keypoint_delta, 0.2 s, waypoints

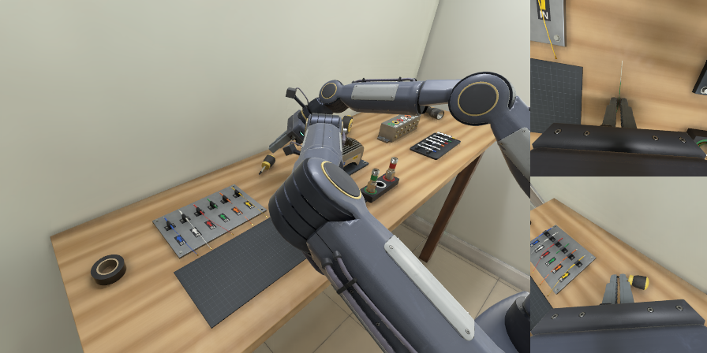R 30 401 747, -70 71 6, 9 0 100, 4. L 130 486 571, 0 100 0, 71 0 70, 7. Camera 499, 1 56 83, 100 -1 0

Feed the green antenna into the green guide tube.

R500500500500500496500500505 L500503499497500498503500504
